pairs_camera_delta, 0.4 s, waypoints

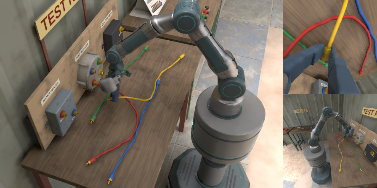R -132 25 1594, -6 83 56, 25 55 -79, 16. Base. Camera 1259, 0 -69 -73

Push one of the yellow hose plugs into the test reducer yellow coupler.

position x=+12 y=-104 z=+51 rotation rx=-3.5 ry=+15.0 rz=+21.6 grip=-16 | base forward=+0 left=+0 turn_left=+0.0
